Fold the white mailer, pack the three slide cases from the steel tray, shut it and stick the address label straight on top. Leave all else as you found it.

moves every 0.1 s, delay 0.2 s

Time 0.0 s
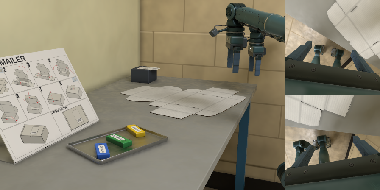C514 R633582674500600500508499600110e686538726 L587563595500600500508500600110e619523528

hold
R500498500 L500498500
R500494500e500494500 L500494500e500494500
R500488500e500487500 L500488500e500488500
R500482500e500482500 L500483500e500482500
R500478500e500480500 L500478500e500479500
R500474500e499477500 L500473500e500476501
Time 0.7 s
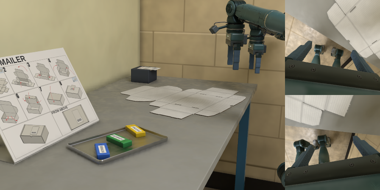C514 R633577674500600501508499600110e686534726 L587559595500600500508500600110e619518528

R500474500e499476500 L500474500e500476501
R500475500e500477500 L500476500e500476500
R500478500e500477500 L500478500e500477500
R500479500e500478500 L500478500e500478500
R500479500e500478500 L500479500e500479500
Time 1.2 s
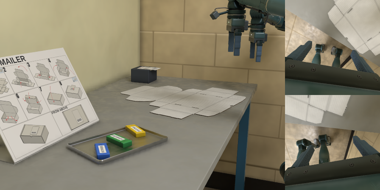C514 R633564674500600500508499600110e686521726 L587545595500600500508500600110e619506529

R500478500e500479500 L500478500e500479500
R500478500e500479500 L500478500e500478500
R500479500e500478500 L500479500e500478500
R500479500e500478500 L500479500e500478500
R500478500e500478500 L500478500e500478500
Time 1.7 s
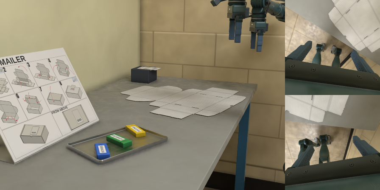C514 R633552674500600500508499600110e686510726 L587533595500600500508500600110e619494529

R500479500e500478500 L500479500e500479500
R500480500e500479500 L500480500e500480500
R500480500e500480500 L500481500e500480500
R500482500e500481500 L500482500e500481499
R500486500e501481500 L500486500e499483499
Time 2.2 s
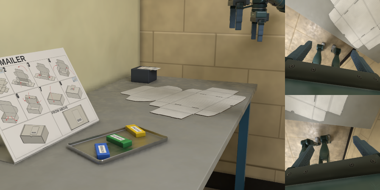C514 R633541674500600500508499600110e686498726 L587522595500600500508500600110e619483529

R500492500e501488500 L500492500e499489500
hold
hold
hold
hold
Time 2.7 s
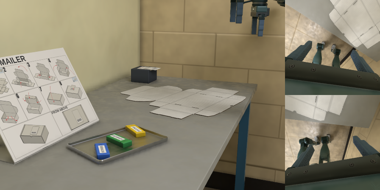C514 R633537674500600500508499600110e686493726 L587519595500600500508500600110e619478528

hold
R500500500 B501502497
B504508486
B510516469
B515523455
B518527447
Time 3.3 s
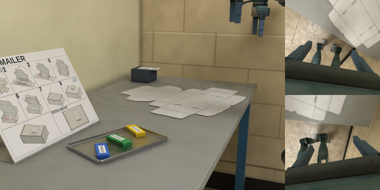C514 R635537674500600500512500599110e690493724 L586518598500600500512500599110e614478529

B518527446
B516525451
B511519463
B506510480
hold
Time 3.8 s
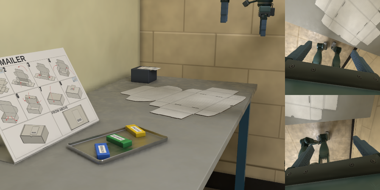C514 R641537674501600500530499595110e704493714 L578518608500600500530500595110e595478535

hold
hold
hold
hold
hold
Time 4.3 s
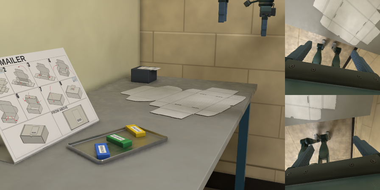C514 R641537674500600500531499595110e704493713 L578518609500600500531500595110e594478536

R494507503500507500493 L497509504502484501493
R488514505500514500485 L494517508503468502487
R485517506500517500500 L492522510504461502500
R485517506500517500492 L493521510505460502489
R485517506500517500500 L493521509505460503500
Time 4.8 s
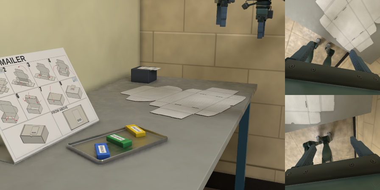C514 R637542676501600500546499589095e702494713 L576524611497600504494496600097e593480536

R485516506500517500493 L493520509504461503500
R485516506500518501500 L493521510505461501500
R485517506500518501492 L493521510507461500500
R485517506500517500500 L493521510508461500500
R485516506500516500493 L492520510508461500500
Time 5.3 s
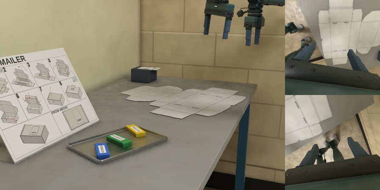C514 R629551680500600500572499570073e696496713 L572536616490599508430487570090e592485538

R486516506500517500500 L493521510508461500500
R486516506500517501492 L492520509508461500500
R485517506500517501500 L493521509509461499500
R485517506500517500493e488501498 L493520510510461498500e500508504
R485517506500517500500 L493521510511462498500
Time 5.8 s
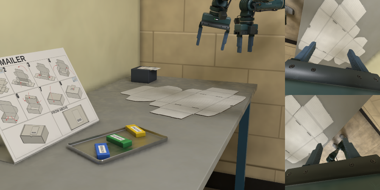C514 R622560683500600500590500544058e690499712 L568546622483598514402483504090e592490540

R485515506500517500493 L493520510511462498500
R486516506500517500500 L493521509511462498500
R485516506500517501492 L492521509511462497500
R485517506500517501500 L492521509512462496500
R485517506500517500493 L493520510513463496500
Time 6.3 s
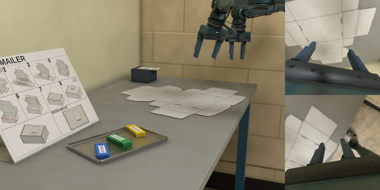C514 R614569686500600500599500514036e684501711 L565558627476595519423493437090e592496543

R485517506500517500500 L493520509514463496500
R486516506500517500492 L493520509514463496500
R486516506500517500500 L493521510514463495500
R485516506500517501493 L493520510515463495500
R485517507500517501500 L493520509515463495500
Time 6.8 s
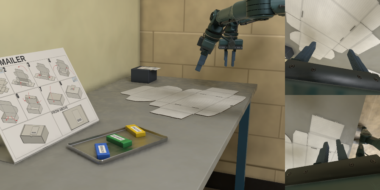C514 R606579690501600500598499479017e676504708 L560570633470592524487521403090e594505546

R485517506500517500494 L493520509516464494500
R485517506500517500500 L493521510517465493500
R485516506500517500493 L492521509518465493500
R485516506500517500500 L493520509518465493500e506518508
R486515506500516501500 L494519508516467494500e507516509
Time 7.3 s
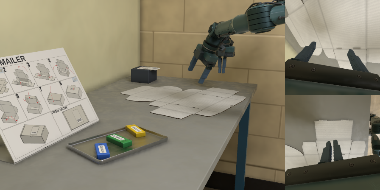C514 R599587693501600500588499452000e669509705 L557580637464589529545544422090e596516550

R491510503500510501500 L496512505510479496500e505510506
R497503501 L499504503504492499500e502503503
hold
hold
R500517501 L499516500
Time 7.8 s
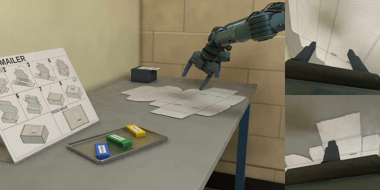C514 R595592695500600500579500439000e666512702 L555585640460586531569550448090e599520553

R500532500e493511493 L498532501
R500535500 L499535501
R499527500 L500526501500500500500
R501521500 L501519500
R500515499 L500515500
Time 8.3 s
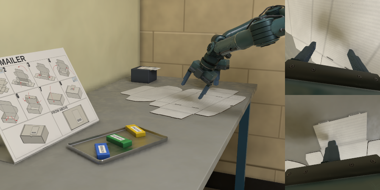C514 R595604695500600500580500440000e663517699 L555597640460587530569550447090e603526557

R500508500 L500508500
L500506500
hold
hold
hold
hold
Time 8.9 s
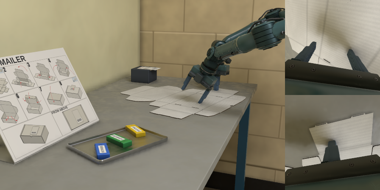C514 R595608695500600500580500440000e662519698 L555600640460587530569550447089e604528558

R499501500
hold
hold
R499503501
R499505501
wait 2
R504506498500499500500 L507507496498498497500
R510506495500497500500 L516509492496497495500
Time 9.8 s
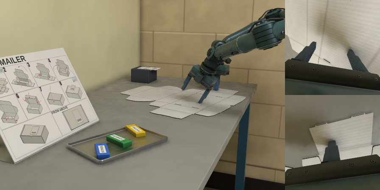C514 R595608695500600500580500440000e662519698 L555600640460587530569550447088e604528558

R516506492500496499500 L525510488495496492500
R520507490500495499500 L530511486494495490500
R523507489499495499500 L533512485493494489500
R525507488499494499500 L537513483493494488500
R526507487499494499500 L540513482493494487500
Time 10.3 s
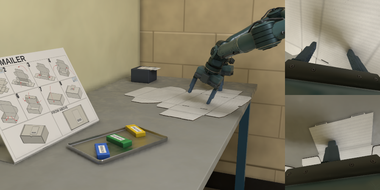C514 R601608691499600501584501445000e667518702 L566602634470594519578535449087e603528555

R527507486499494499500 L540514481493494486500
R527507485499494498500 L541514480493494486500
R527507485499494498500 L541514480493494487500
R526507486499494498500 L541513480494494488500
R525507486499494499500 L539512481495494491500e499507487
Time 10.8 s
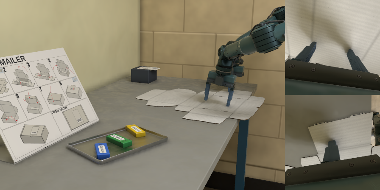C514 R613608684499600501589501455000e675516706 L585605625491599505589510455088e602530550

R524507486499495498500 L537509482497494495500
R523508487499495498500 L533507483499494498500
R520508488499495498500 L530507485500496500500
R518508490499496498500e505499502 L525506487500497500500
R513508493e502499501 L515507492
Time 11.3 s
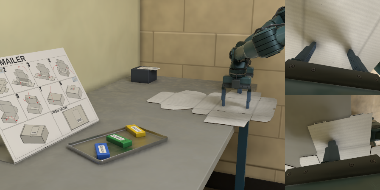C514 R622608678499600501593502464000e681515708 L601607616500600501593500463088e601533543

L508507496499499500500
hold
L503506498
hold
R504505499497500499500
R493494501488501502500
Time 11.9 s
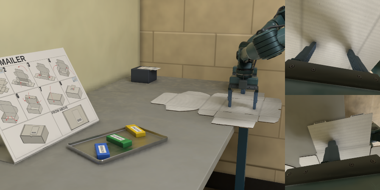C514 R624608677499600501594502465000e681515708 L605607614500600500594500465089e601533541

R478481505479501506500 L502506498500500501500
R460477510471502511500 L503505498502502505500
R451482512467502513500 L503504498504504510500
R450488513467502513500 L502505499505504515500e506514489
R456493511470502512500 L501504499506503517500e518533484
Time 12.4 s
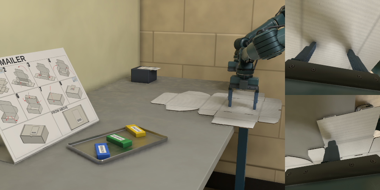C514 R613602680488594469593500463000e684516709 L605606614495600503593506464089e600533539

R473508508482501508500 L500504498506501515500e523538483
R488521504493501504500 L500504498504500513500e522532487
R495518496 L499504498502500508500e513518493
R494508488
R492502483501500500500
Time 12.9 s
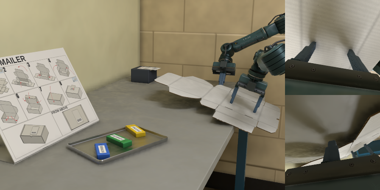C514 R598605684474575439592500461000e676527702 L605606614469594513587534463089e608547533

R493500482 L499505498499500499500
R495498487 L499505498496500493500
R497495491 L499506498493500486500
R497487488 L499506498492500483500
R496480482 L499507498493500483500
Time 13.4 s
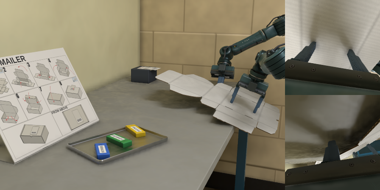C514 R595605676474575440592500461000e674527702 L605606614475596511589527462089e608546534

R493479477 L500507498494500486500
R491484475 L500508498495500490500
R489492472 L500508498497500495500
R489499470
R489507470
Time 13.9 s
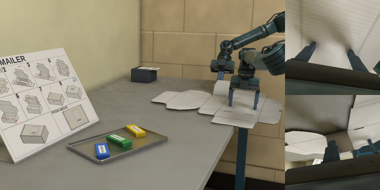C514 R591596666474575440592500461000e673523703 L605607614499600501592501461089e608545539

R490514473
R493522478
R496525482
R498518490
R501506499
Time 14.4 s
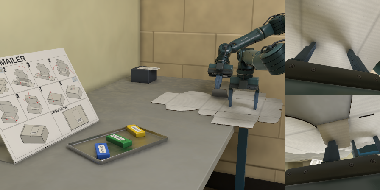C514 R586602652474575440592500461000e666528697 L605607614500600501592501461089e608545539

R509486510
R519471520e520478522
R522466532
R525472537
R535485528
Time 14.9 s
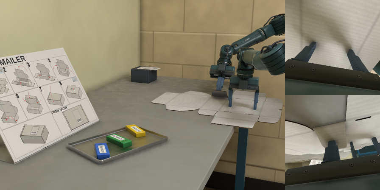C514 R591597656474575440592501461000e674522703 L605607614500600501592501461089e608545539

R548497514
R557507502500499499500
R562511497
R564513495
R563513495
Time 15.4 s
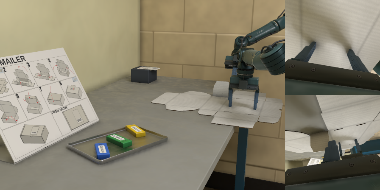C514 R615593664474576440592500461000e697515711 L605607614500600501592501461089e608545539

R561514494
R559516495
R552521496
R543527496
R528533495
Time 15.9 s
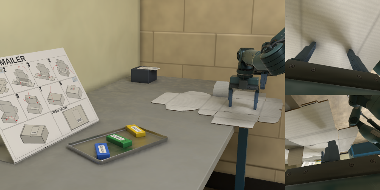C514 R648600661474576440592500461000e716508711 L605607614500600501592501461089e608545539

R514533495500501500500
R504521496
R501508499
hold
hold
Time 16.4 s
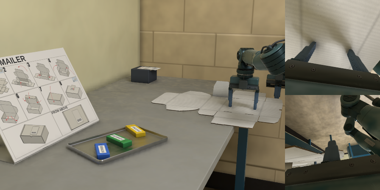C514 R659613658474575440592500461000e716513711 L605607614500600501592501461089e608545539

R497502486e492502501
R496502474500501499500
R494492478
R495480488500501500500
R493472492
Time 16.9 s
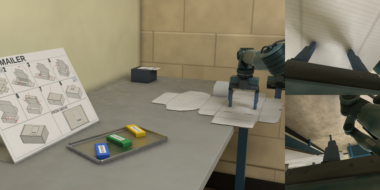C514 R658613651474576440592500460000e713513711 L605607614500600501592501460090e608545539

R493471492
R492473490
R490477485
R488483479
R487489475
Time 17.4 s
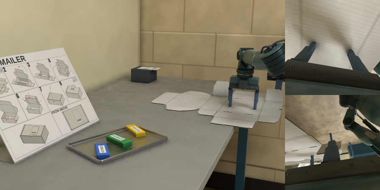C514 R654600647473576440591500459000e715508712 L605607614500600501592501460090e608545539

R487497473
R487504473
R488511475500500499500
R487516479
R486521484
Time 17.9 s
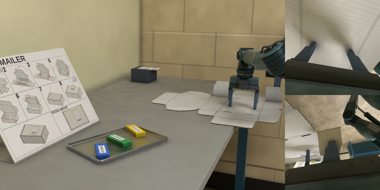C514 R647597634473575440591500460000e705515711 L605607614500600501592501460090e608545539

R487523488
R492517494
R497505500
R501487511
R504472522 L499505498500499498493
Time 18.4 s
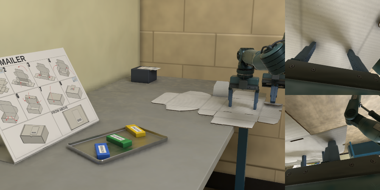C514 R642606627474576440591500460000e697523709 L605607614499600501592501460089e608545539

R509467532 L492490495505500497500
R510469536501500500540 L480475490511500495472
R500473533506500497540 L465475482516500494500
R486478526513499494540 L454488474518500492467
R469485517521499490540e464500501 L449496469519500491500
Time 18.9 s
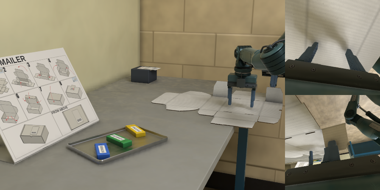C514 R646592641474577442591500459005e711509712 L599600612505599511592500460069e605543528

R458492508526500488540e434506497 L447497469519501492464
R457504493527501489540 L447496469519501493500
R462518479525501491540 L448497470519500492462
R468526471523500491540 L451498471519500492500
R473530472520500492536 L457502474517501493500
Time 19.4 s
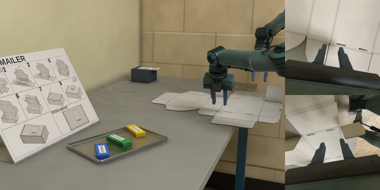C514 R628588645490597477591499459050e678513708 L572597596520588544592500460024e605541511

R482534480512500495500 L472514483511501497500
R492536490 L488524491
R498531497501500500500 L497519496500500500500
R500523499 L499508499
R500512499
